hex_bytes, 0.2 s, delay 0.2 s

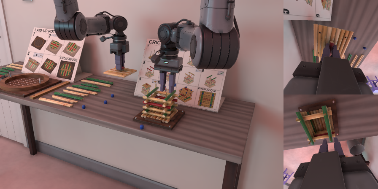R 101 350 932, 0 100 0, 89 0 -45, 24. L -102 356 1243, 1 100 1, -50 1 -86, 12. Base. Camera 501, 0 38 93, 100 -1 0

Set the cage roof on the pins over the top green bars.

6AE80989C7F780681BBF2A4F8CF7A47FC7FD7DCFFF800800800
